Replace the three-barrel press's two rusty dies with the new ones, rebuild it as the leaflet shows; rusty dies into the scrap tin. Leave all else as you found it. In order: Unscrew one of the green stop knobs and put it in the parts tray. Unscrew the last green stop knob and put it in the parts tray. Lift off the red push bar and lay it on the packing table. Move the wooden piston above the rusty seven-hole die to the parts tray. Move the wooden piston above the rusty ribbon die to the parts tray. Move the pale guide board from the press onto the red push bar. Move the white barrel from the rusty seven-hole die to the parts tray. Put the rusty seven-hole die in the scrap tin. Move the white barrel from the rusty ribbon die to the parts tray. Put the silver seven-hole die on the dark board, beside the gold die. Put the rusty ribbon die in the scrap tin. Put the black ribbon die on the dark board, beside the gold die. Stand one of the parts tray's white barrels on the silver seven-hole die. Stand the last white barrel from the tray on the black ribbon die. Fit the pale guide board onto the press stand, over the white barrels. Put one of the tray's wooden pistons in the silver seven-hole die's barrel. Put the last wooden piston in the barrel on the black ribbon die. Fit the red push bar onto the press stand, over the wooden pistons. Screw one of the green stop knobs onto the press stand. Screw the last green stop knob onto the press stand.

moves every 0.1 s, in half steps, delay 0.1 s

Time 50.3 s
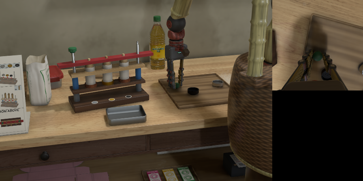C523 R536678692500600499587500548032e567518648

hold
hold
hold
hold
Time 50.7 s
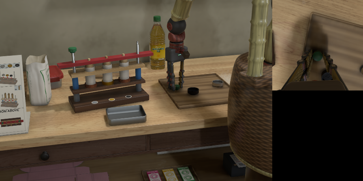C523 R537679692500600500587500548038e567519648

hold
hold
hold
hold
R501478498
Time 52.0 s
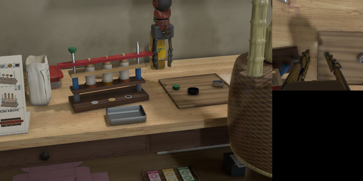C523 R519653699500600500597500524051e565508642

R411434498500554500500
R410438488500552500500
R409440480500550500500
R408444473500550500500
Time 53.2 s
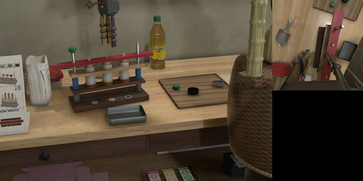C523 R464622680501600500553500415051e543507625

R420464432499518502500
R420464432500512500500
R421464434500508500500
R422466436499506502500
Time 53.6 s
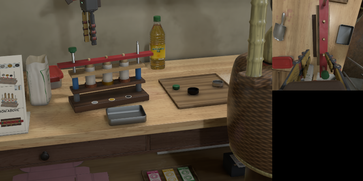C523 R444614664501600500537500407051e534510618

R424470440
R441478451
R460488465
R483498482
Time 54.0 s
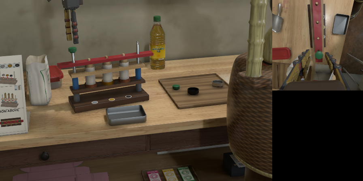C523 R429610653501600500536500407051e526518613

R500504493
R506502499
R506498499502500501500
hold
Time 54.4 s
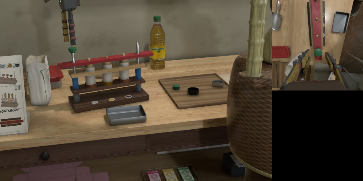C523 R428610652500600500536499407051e524520612

hold
hold
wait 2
R507494500
hold
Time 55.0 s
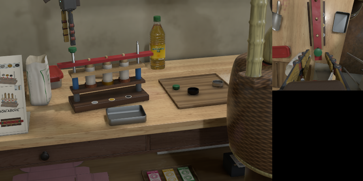C523 R428611651500600500536500407051e524520612

hold
R504496498
hold
R504500498500488500500
R505508496499466502500
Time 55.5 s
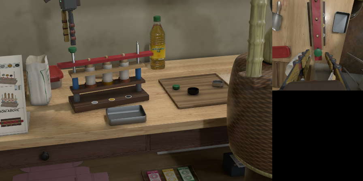C523 R428610652500600500536500407051e524520612

R507518497499454502500
R507526497499460502500
R507530497500476500500
R504528498500490500500
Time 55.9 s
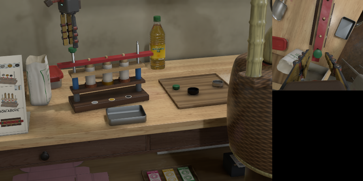C523 R428614651500600500557500418051e524521612

R504518498500498500473
hold
R506498499
hold
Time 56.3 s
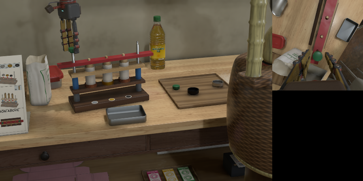C523 R428620651500600500562500422051e523523612

hold
hold
hold
hold
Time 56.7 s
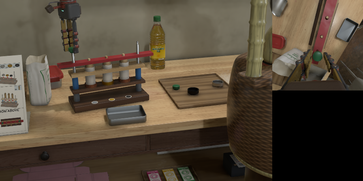C523 R428619651500600500562500422037e523523612

hold
hold
hold
R504496498500500500490
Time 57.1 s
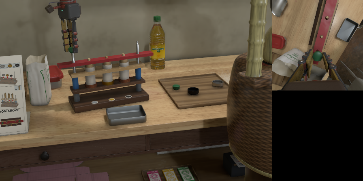C523 R428619651500600500562500422032e523523612

hold
hold
hold
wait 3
R506496499500470500500
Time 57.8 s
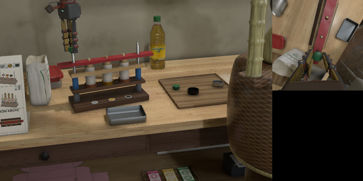C523 R428619651500600500562500422031e523523612

R506494499499438502500
R504494498499408502500
R504494498499390502500
R504494498499380502500
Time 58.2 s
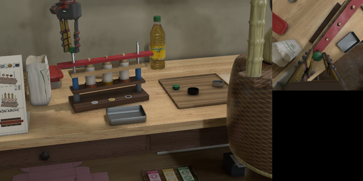C523 R428619651500600500592500461031e523523612

R504494498499378502500
R504494498499380502500
R504494498499380502500
R506494499497380501500
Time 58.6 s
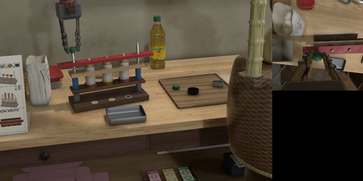C523 R428619651500600500593500536031e523523612

R506494499497380501500
R506494499497380501500
R506494499497380501500
R506494499497380501500
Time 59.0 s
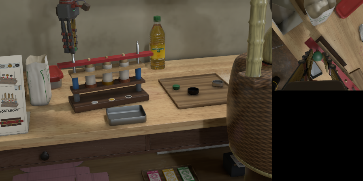C523 R428619651500600501532499595031e523523612

R506494499497380501500
R506494499497380501500
R506494499497378501500
R506494499497378501500
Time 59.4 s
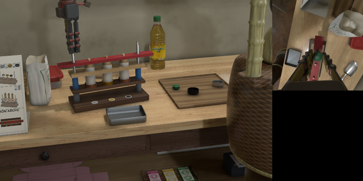C523 R428619651500600501439499579031e524522612

R506494499497380501500
R506494499498380499500
R506494499498380499500
R506494499498380499500
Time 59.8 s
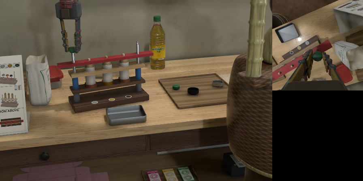C523 R428619651500600500400500503031e524522612

R506494499500382500500
R506494499500398500500
R506494499500422500510
R506494499500456500500
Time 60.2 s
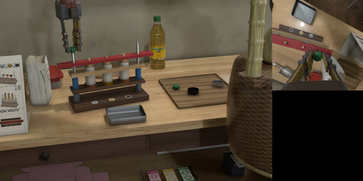C523 R428619651500600500427500432031e524522612

R506494499500484500500
hold
hold
hold
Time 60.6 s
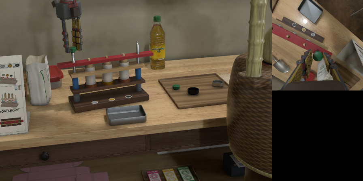C523 R428619651500600500437500423041e524522612

R502498497500508500500
R502498497500544500500
R504496498500584500500
R506496499500608500500
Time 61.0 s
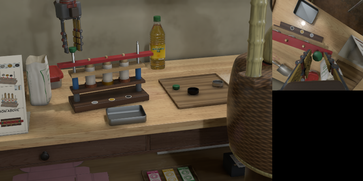C523 R428619651500600500427500431042e523523612

R506496499500616500500
R504496500501620498500
R503494499503622499500
R504496498503622499500
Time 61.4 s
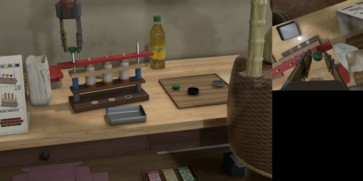C523 R428619651500600500402500518042e523523612

R504496498500622500500
R506496499500622500500
R504496500501622498500
R504494498501620498500
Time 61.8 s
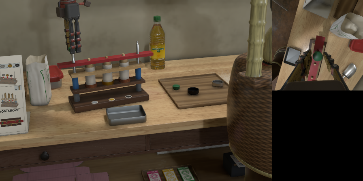C523 R428619651500600500452500588042e523523612

R504496498500620500500
R504494498502622501500
R506496499501622498500
R506496499501620498500
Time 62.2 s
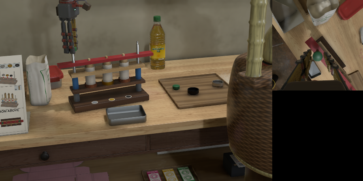C523 R428619651500600500527500596042e524522612

R506498499500620500500
R504494498502622501500
R504494498500622500500
R504496498501622498500
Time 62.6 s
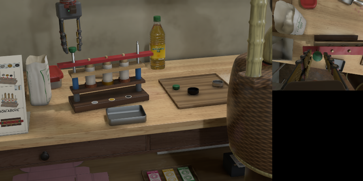C523 R428619651500600500596500529042e524522612

R506496499501622498500
R504496498500622500500
R504494498502620501500
R506494499503620499500
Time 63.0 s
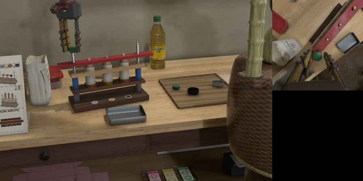C523 R428619651500600500589500454042e523523612

R504494498501620498500
R503496499500616500500
R504498500502604501482
R506496499502564501500
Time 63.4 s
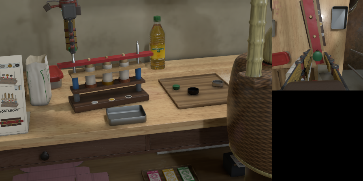C523 R428619651500600500522499403042e523523612

hold
hold
R504496498500500500500
hold
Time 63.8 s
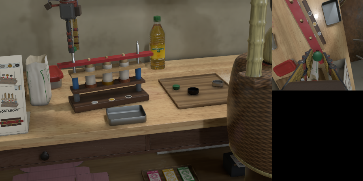C523 R428619651500600500494500400032e524522612

hold
hold
hold
hold
R503496499500456500500
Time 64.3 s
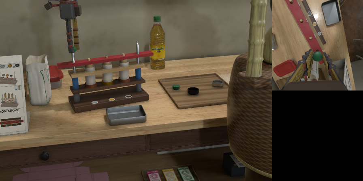C523 R428619651500600500494500400032e523522612

R503496499499412502500
R503496499499388502500
R503496499499382502500
R504496498497380501500
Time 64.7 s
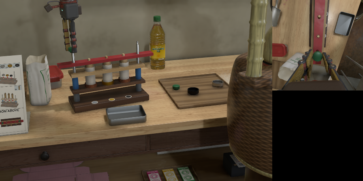C523 R428619651500600500553500416032e523522612

R504496498497380501500
R504496498497378501500
R504496498497378501500
R504496498497378501500
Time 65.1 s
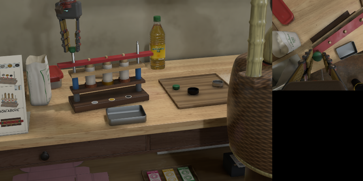C523 R428619651500600500599500488032e523522612

R505496496499378502500
R505496496499378502500
R505496496499378502500
R505496496499380502500
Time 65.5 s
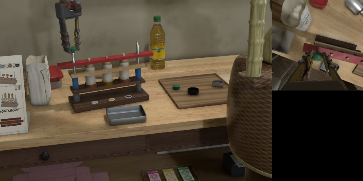C523 R428619651500600500572500569032e523522612

R507496497497380501500
R507496497497378501500
R507496497497378501500
R507496497497378501500
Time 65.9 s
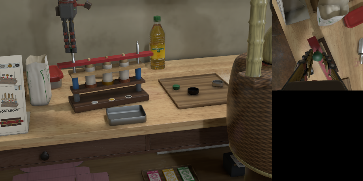C523 R428619651500600501503499600032e523522612

R507496497497378501500
R506496499497378501500
R506496499498378499500
R506496499498380499500
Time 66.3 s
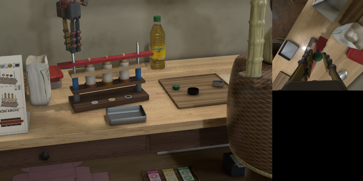C523 R428619651499600501424499565032e524522612

R506496499498380499500
R506496499498378499500
R506496499498378499500
R504496500500384500500
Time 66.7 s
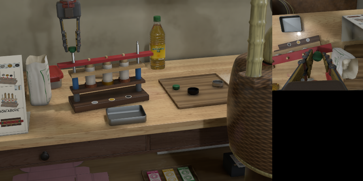C523 R428619651500600500404499472032e524522612

R504496500500398500500
R504496500500436500500
hold
R504496500500496500500
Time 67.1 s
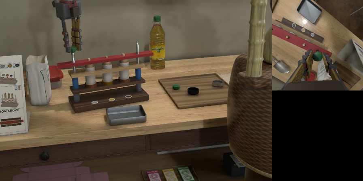C523 R428619651500600500436500423032e523522612

hold
hold
R504496500500500500510
hold
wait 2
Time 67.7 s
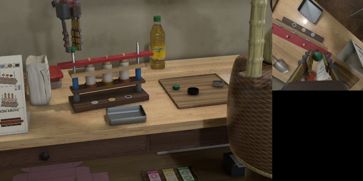C523 R428619651500600500437500422032e523523612

hold
hold
R503494495502508501500
R505494496502544501500
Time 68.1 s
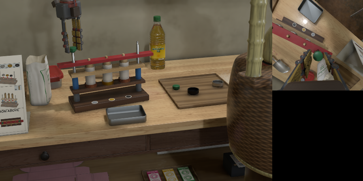C523 R428619652500600500436500423042e523523612

R504496498500584500500
R504496500500608500500
R504498500500618500500
R504496498501622498500
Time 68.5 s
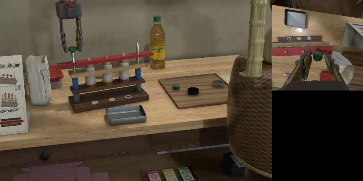C523 R428619651500600500407500464042e523522612

R505496496501622498500
R504496498501620498500
R504494498502620501500
R506494499502622501500
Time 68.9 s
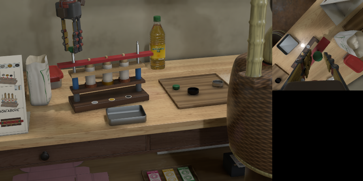C523 R428619651500600500413500549042e523523612

R506494499501622498500
R506496499501622498500
R503498499500622500500
R503496499500620500500
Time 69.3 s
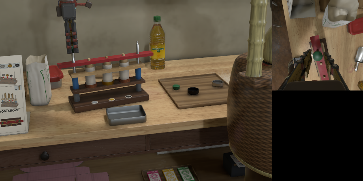C523 R428619651500600500483500599042e523522612

R506496499500620500500
R506496499501622498500
R504494498501622498500
R504496498501622498500
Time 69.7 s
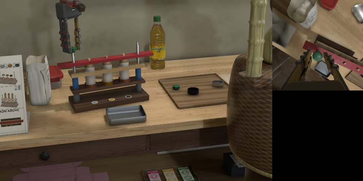C523 R428619651500600500574500567042e523522612

R504494498502622501500
R504494498502620501500
R506494499500620500500
R506498499500622500500
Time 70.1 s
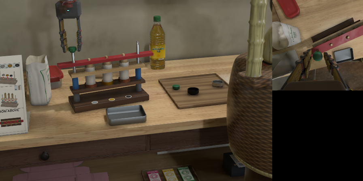C523 R428619651500600500599500486042e524522612

R504498500501622498500
R504496498501620498500
R504496498502620501500
R504494498502616501500
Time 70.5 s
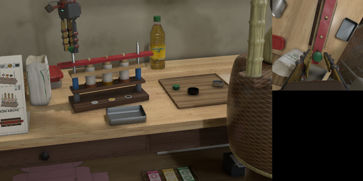C523 R428619651500600500561499421042e523523612

R506494499500604500482
R504496498500564500500
hold
hold
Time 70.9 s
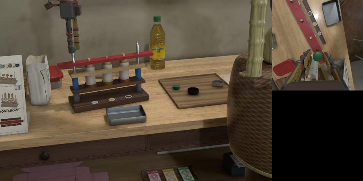C523 R428619651500600499495499400042e524522612

R506496499500500500500
hold
hold
hold
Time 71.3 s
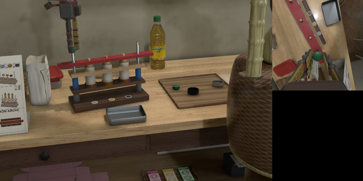C523 R428619651500600500494500400032e523522612

R506496499500492500500
R506496499500456500500
R506494499500418500500
R506494499500392500500
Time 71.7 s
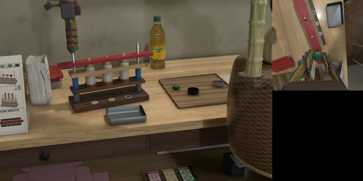C523 R428619651500600500515500401032e523522612

R506494499499382502500
R506494499499378502500
R506494499499378502500
R506494499499378502500
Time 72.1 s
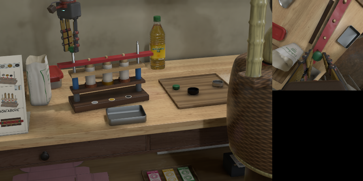C523 R428619651500600500585500447032e524522612

R506496499499380502500
R504496498499380502500
R504496498499378502500
R504494498497378501500
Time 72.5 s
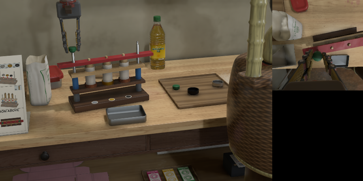C523 R428619651500600500598500520032e524522612

R504494498497378501500
R504494498497378501500
R504494498499378502500
R504494498497378501500
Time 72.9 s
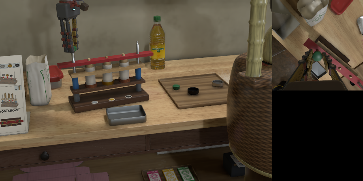C523 R428619651501600500546499589032e523522612

R504494498497378501500
R504494498496380502500
R506494499496380502500
R506494499497378501500
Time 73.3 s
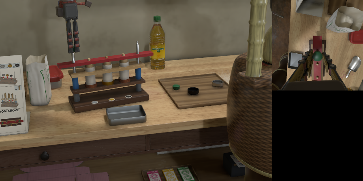C523 R428619651500600501450499587032e524522612

R506494499498378499500
R504494498498378499500
R506494499498378499500
R506494499498378499500
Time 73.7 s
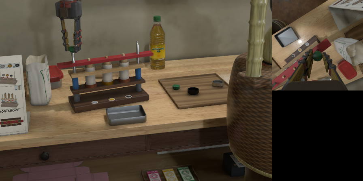C523 R428619651499600500401499516032e524521612

R506496499498380499500
R506496499498384499500
R506496499500398500510
R506496499500436500500
